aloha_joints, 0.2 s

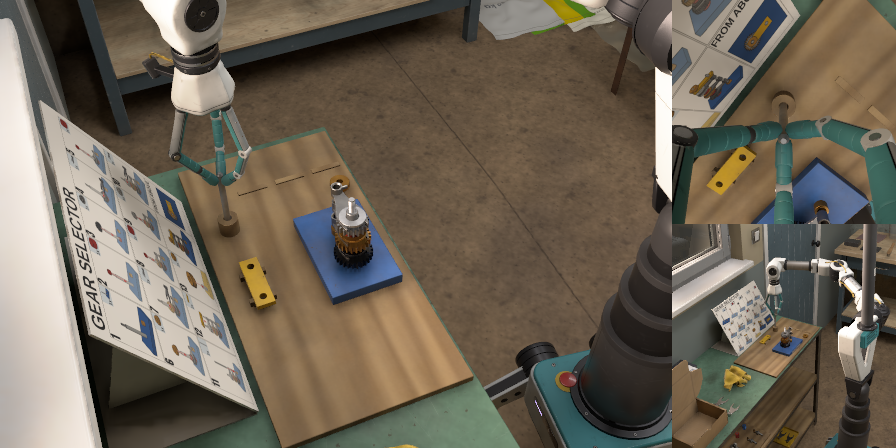R joints 110 33 -107 62 -75 89 9, 680 -200 128, 0 0 -100, -95 -32 0, 4, tips 0 -9 197, 6 4 198, -8 4 198. Torso joints 292. Base. Camera 675 654 911, -13 -67 -73, -97 23 -4
[1.927, 0.582, -1.864, 1.088, -1.316, 1.551, 0.150, 0.02, 0.000, -0.009, 0.197, 0.006, 0.004, 0.198, -0.008, 0.004, 0.198, 0.292, 0.000, 0.000, 0.000]

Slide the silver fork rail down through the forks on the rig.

[1.928, 0.581, -1.863, 1.085, -1.316, 1.553, 0.148, 0.13, 0.000, 0.010, 0.190, -0.020, -0.012, 0.185, 0.018, -0.011, 0.185, 0.292, 0.000, 0.000, 0.000]
